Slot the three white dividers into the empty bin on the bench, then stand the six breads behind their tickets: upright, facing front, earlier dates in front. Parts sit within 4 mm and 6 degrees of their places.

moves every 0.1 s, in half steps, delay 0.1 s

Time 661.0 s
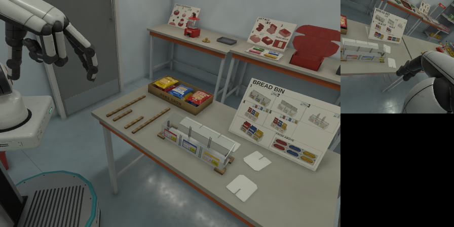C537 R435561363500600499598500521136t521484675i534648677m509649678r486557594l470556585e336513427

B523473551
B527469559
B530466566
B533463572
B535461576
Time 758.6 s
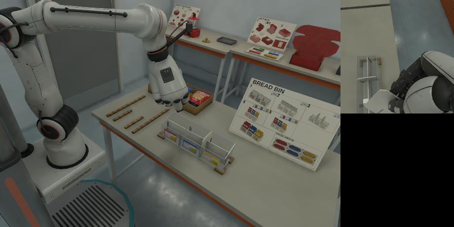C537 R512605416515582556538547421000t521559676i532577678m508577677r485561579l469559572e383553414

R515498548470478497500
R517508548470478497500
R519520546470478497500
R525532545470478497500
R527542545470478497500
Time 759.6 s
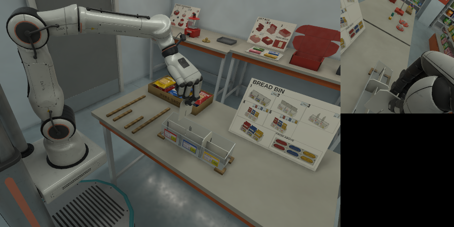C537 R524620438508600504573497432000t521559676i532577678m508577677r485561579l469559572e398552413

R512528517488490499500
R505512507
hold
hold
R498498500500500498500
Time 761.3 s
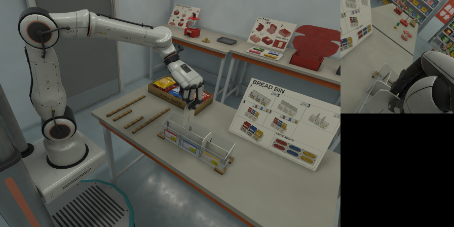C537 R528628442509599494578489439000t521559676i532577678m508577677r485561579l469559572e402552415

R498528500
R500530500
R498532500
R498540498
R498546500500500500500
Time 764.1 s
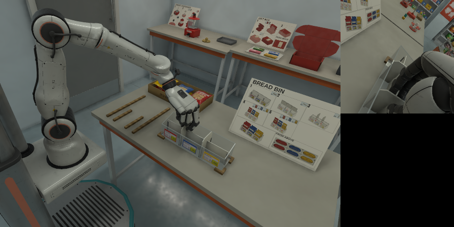C537 R527657442509599494579490440013t521550676i533584678m509584677r486558589l469556580e409553419

Rr500500503l500500502
Rr500499502l500500502
R500488500t500493501i500506500m500506501
R500470500t500488501i500512500m500512501l501499502
R497452512t500484500i500516500m500516500
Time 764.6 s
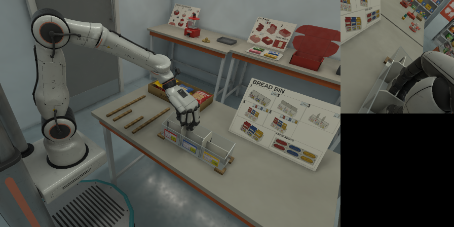C537 R527655442509599494579490440020t521546677i533587678m509587678r486557593l469556584e409553418

R495438532500500502500t500483500i500517500m500517500
R492436555t500482500i500517500m500517500
R490442573502500504500t500482500i500517500m500517500
R489452585t500482500i500517500m500517500
R488460591502500504500t500483500i500517500m500517500
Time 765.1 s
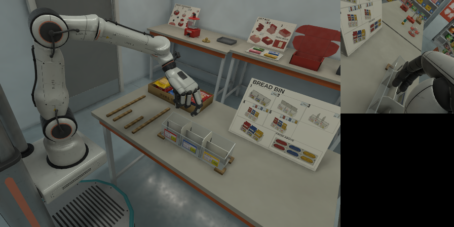C537 R525639455508600495579491440075t521518677i533615678m509615678r486557594l470555585e407553419

R486470597504500504500
R485482599504500504500
R485490601504500504500
R487498603
R485504601504500504500
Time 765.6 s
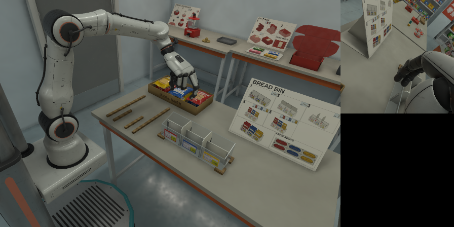C537 R521633482505600496579494439103t521504677i533629678m509629678r486557594l470555585e415555428

R485510601
R485518599504500502500
R486526597504500504500
R488534593
R488544589504500502500
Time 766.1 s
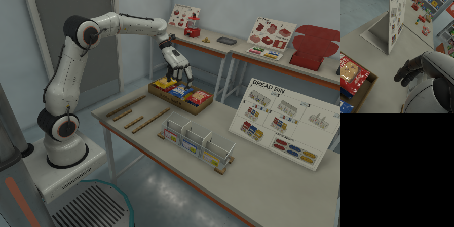C537 R517637509502600497579497438104t521504677i533629678m509629678r486557594l470555585e423562445

R487552583504500502500
R488554575504500502500
R492546559
R494532540504498502500
R496516522
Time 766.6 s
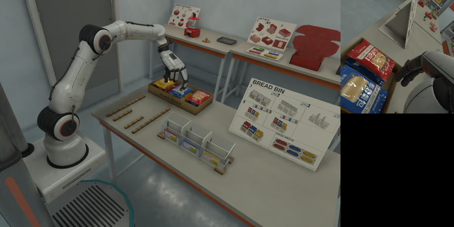C537 R514651530500600498578499438104t521504677i533629678m509629678r486557594l470555585e429573460

hold
hold
hold
hold
R513504507
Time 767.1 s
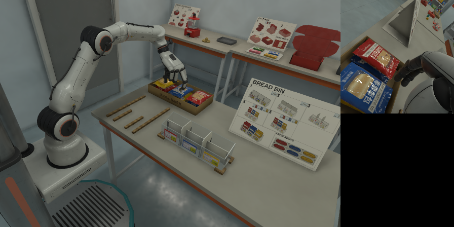C537 R513652532500600500579500438104t521504677i533629678m509629678r486557594l470555585e429574462

R528510519
R545518533
R554524542502500498500
R547534535
R534540524
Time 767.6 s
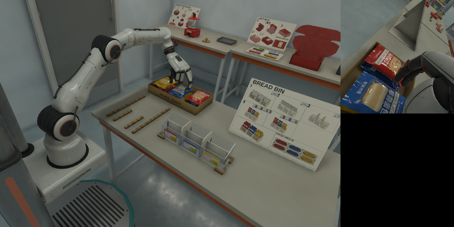C537 R523657540500600500579500438104t521504677i533629678m509629678r486557594l470555585e436585470

R517542512
R506542505
R498532500
R498518498
R498506498
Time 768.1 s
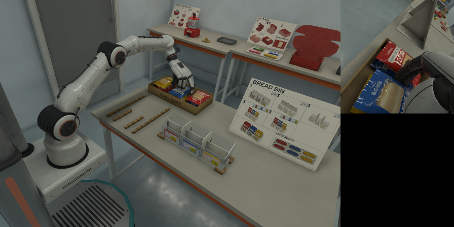C537 R526667543500600500579500438104t521504677i533629678m509629678r486557594l470555585e440592474

hold
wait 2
Rt500504500i500495500m500495500
Rt500510500i500490500m500489500
Rt500510500i500489500m500488500
Rt500510500i500496500m500495500
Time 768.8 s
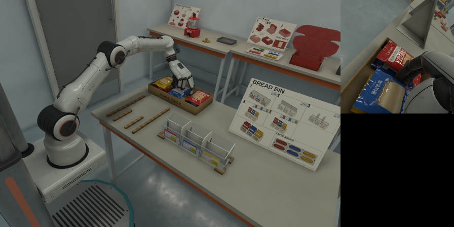C537 R526668543500600500579500439094t521508677i533624678m509624678r486557594l470555585e440592474

Rt500502500i500495500m500496500
Rt500502500
Rt500503500
hold
Rt500504500i500497500m500497499
Rt501518498i500490499m499490498r500501497l500501497
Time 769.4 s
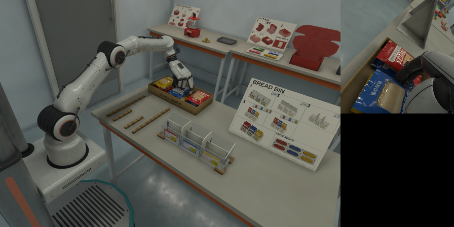C537 R526668543500600500579500439080t521515677i533616678m509617678r486557594l470555585e440592474

Rt502530495i499484498m499484496r500500496l501501496
Ri499485498m499485497r500500496
Rt501515498m500489499r500500496l501501496
Rt500504500i500494500r500500496
Rt499501501m500495501r500501496l501501497
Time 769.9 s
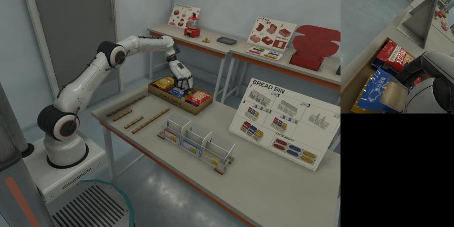C537 R526668543500600500579500439047t523535674i533603677m509604676r486557589l470556580e440592474

Rt499500500i501497500r500501496l500501497
Rt500502500m500496500r500501496l500501497
Rt500503500i500498500r500501497l500501497
Rt500503500m500497500r500502499l501500500
Rr500501502l501499502
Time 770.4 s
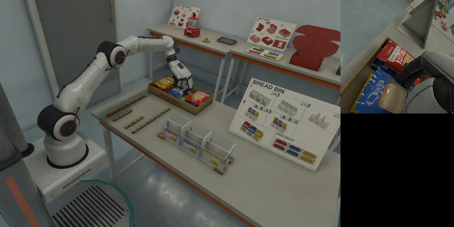C537 R526668543500600500579500439055t521526676i534602677m509603678r486558583l469558575e440592474

R500496498t500504500i500498500m500497500r500500504l501498504
Rm500497499r500499504l500499504
Rt500504500i500498500r500499504l500499503
Rm500497499r500499503l500499503
Ri500498500r500499503
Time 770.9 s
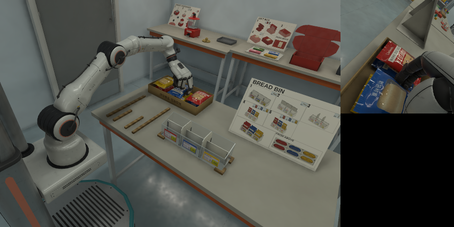C537 R527668543500600500579500439060t521523677i533604678m509604678r486558588l470557579e440592474

Rl501500502
hold
R498492498r499500501
R498480498l500500501
R500462498r500500501
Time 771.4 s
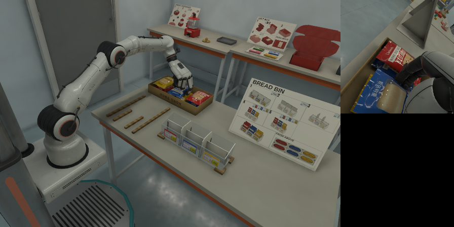C537 R526667543500600500579500439060t521522677i534604678m509604678r486557591l470556582e440592474

R500446498
R500446498
R500460498
R500480498
R498492498
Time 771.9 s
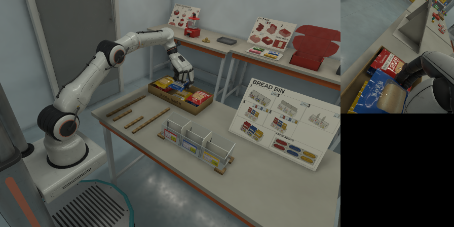C537 R527656543500600501579500438060t521522677i534604678m509604678r486557592l470556583e439591473

hold
Rr500500501
hold
hold
hold
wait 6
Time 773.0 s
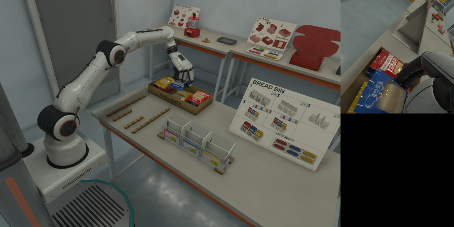C537 R526655543500600500579500438060t521522677i534604678m509604678r486557592l470556583e439591473

hold
hold
hold
hold
hold
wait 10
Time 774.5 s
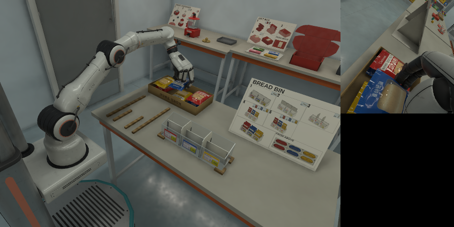C537 R526655543500600500579500438060t521522677i534604678m509604678r486557592l470556583e439591473

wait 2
R494488477
R485478452498498500500
R478462427
R471456410496500500500
R468454402
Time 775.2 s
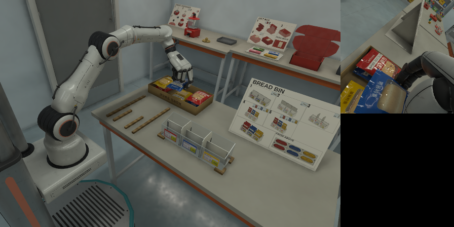C537 R523650531501600500579499439060t521522677i534604678m509604678r486557592l470556583e435580465

R468456400496500500500
R470458400494500499500
R473462397
R475468395
R477472395496500502500
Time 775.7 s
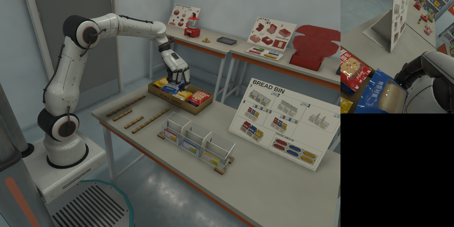C537 R516640504502600498580497440060t521522677i534604678m509604678r486557592l470556583e423562444

R477476393494500501500
R479480391
R482486387
R484488388
R486490388
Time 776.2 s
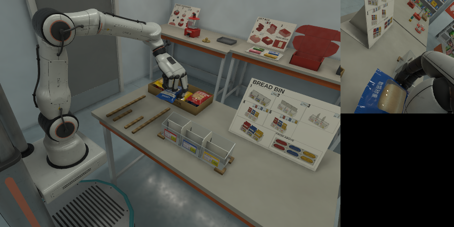C537 R510635474501600496580496440060t521522677i534604678m509604678r486557592l470556583e409553424

R488492390496500502500
R490498390
R492502390
R494506391
R496510391
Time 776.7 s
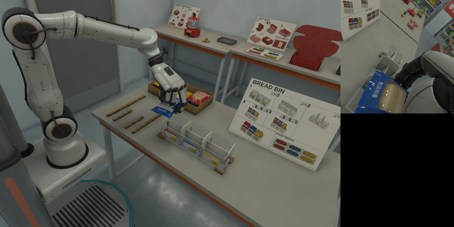C537 R508635444500600495580497440060t521522677i534604678m509604678r486557592l470556583e394552410

R498516389
R500520389500502500500
R503524394
R507528398
R513540415498500498500
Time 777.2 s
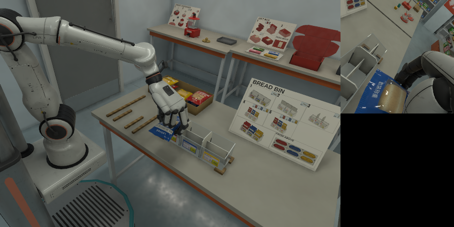C537 R508641415499600496580498440060t521522677i534604678m509604678r486557592l470556583e382553408

R521554438500502498500
R532572461502502498500
R540586482502502498500
R541590494502502498500
R536586500
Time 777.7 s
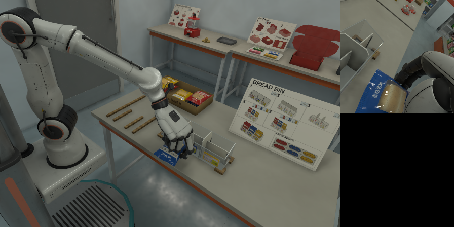C537 R515660403499600499580501440060t521522677i534604678m509604678r486557592l470556583e392552412

R524572503
R512556503500502496500
R504538502
R500524500
hold
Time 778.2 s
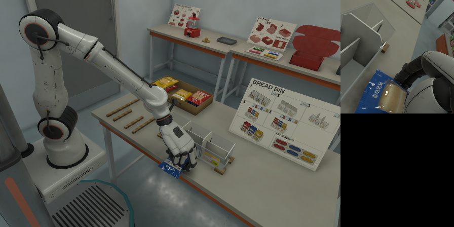C537 R520676404499600500579501439060t521522677i534604678m509604678r486557592l470556583e407552413

R500502500
hold
hold
R500498500
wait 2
R500500502
hold
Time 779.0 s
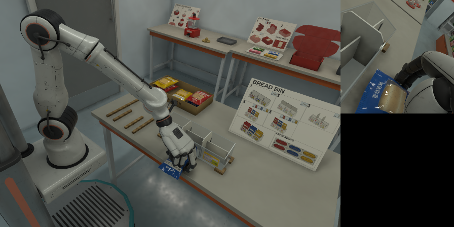C537 R520677404500600500579500439060t521522677i534604678m509604678r486557592l470556583e407552413

hold
hold
Rt501503500i500501500m500500499
Rt501496500i500509500m500509500l500500501
Rt500488500i500518500m500518500r500500501
Rt500487499i500519499m500518499l500500502
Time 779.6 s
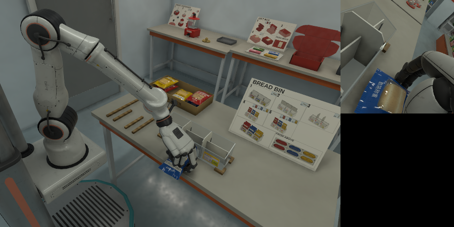C537 R520677404500600500579500439072t521518677i534610678m509611678r486557592l470556583e408552413

Rt500489499i500515499m499514499r500500501
Rt500494500i500506500m500506500
Rt500499500i500501500m500501500
hold
Ri500499500
